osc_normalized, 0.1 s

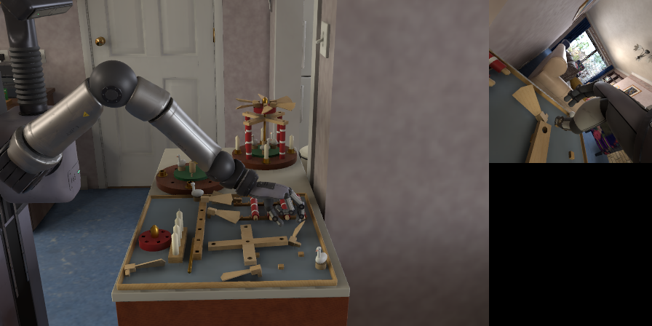R 643 -138 75, 38 -8 -92, 90 -21 39, 30, tips 13 18 104, 20 61 105, 5 61 105, -8 34 56. Base. Camera 516 -1157 598, 2 94 -35, 100 -3 -1

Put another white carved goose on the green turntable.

[0.016, -0.027, 0.024, -0.018, 0.019, -0.064, 0.15, 0.000, 0.000, 0.000, 0.000, 0.000, 0.000, 0.000, 0.000, 0.000, 0.000, 0.000, 0.000, 0.000, 0.000, 0.000]
